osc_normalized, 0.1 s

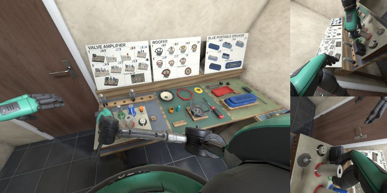R 374 80 138, 40 -33 -85, 64 76 1, 32, tips 15 23 124, 24 71 126, 6 70 125, -10 43 56, -22 42 51. L 432 333 240, 52 -7 -85, -28 93 -24, 96, tips 15 12 123, 21 -106 124, 4 -106 125, -13 -107 122, -28 -104 102. Base. Head -14 46. Camera 89 -20 603, 66 -17 -73, -25 -97 1

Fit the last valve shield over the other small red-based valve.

[0.000, 0.000, -0.009, 0.000, 0.000, 0.000, 0.66, 0.006, 0.014, -0.013, -0.004, -0.007, -0.006, 0.001, -0.006, -0.007, 0.000, 0.000, 0.000, 0.000, 0.000, 0.000, 0.000, 0.000, 0.000, 0.000, 0.000, 0.000, -1.00, 0.000, 0.000, 0.000, 0.000, 0.000, 0.000, 0.000, 0.000, 0.000, 0.000, 0.000, 0.000, 0.000, 0.000, 0.000, 0.000, 0.000, 0.000, 0.000, 0.000]
